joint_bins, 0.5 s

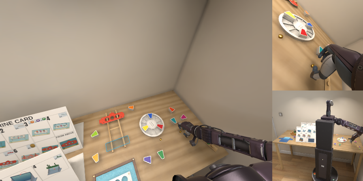R joints -16 77 -36 101 3 -13 67, 333 -377 49, 3 -1 -100, 98 19 3, 18, tips 14 18 91, 14 61 92, 5 37 62, -8 34 56, -18 33 50. Torso joints 800. Base. Camera 129 -20 723, 68 -14 -71, -21 -98 0

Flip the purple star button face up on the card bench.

109 129 145 56 116 193 129 59 128 128 128 128 128 128 128 128 128 128 128 128 128 128 128 128 128 128 128
